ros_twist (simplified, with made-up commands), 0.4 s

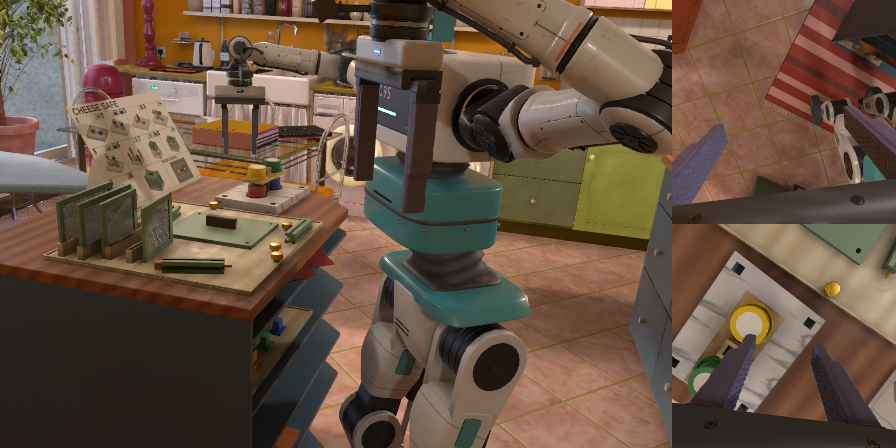R 282 -592 1007, 2 15 -99, 98 -20 -1, 61. L 310 370 1170, 0 0 -100, 0 -100 0, 128. Base. Camera 618 1008 1356, -34 -88 -32, -94 34 5

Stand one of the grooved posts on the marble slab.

right_twist: {linear: {x: 0.203, y: 0.091, z: -0.046}, angular: {x: 0.29, y: -0.08, z: -0.05}}
right_gripper: {position: 0.041}
left_twist: {linear: {x: 0.000, y: 0.000, z: 0.000}, angular: {x: 0.00, y: 0.00, z: 0.00}}
left_gripper: {position: 0.128}
cmd_vel: {linear: {x: 0.000, y: 0.000}, angular: {z: 0.000}}
